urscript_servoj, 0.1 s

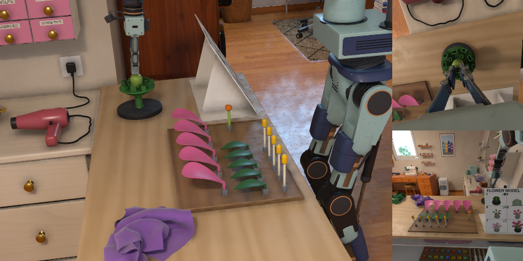R joints -4 68 -30 49 32 64 -26, 722 -88 943, 9 1 -100, 9 -100 0, 14. Torso joints 438. Base. Camera 650 1708 1527, -6 -90 -42, -99 10 -7
servoj([-0.0740, 1.1846, -0.5259, 0.8622, 0.5662, 1.1191, -0.4584])
rq_move(230)
set_torso([0.438])
set_base([0.000, 0.000, 0.0000])

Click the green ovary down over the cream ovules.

servoj([-0.0710, 1.1965, -0.5229, 0.8543, 0.5671, 1.1145, -0.4572])
rq_move(255)
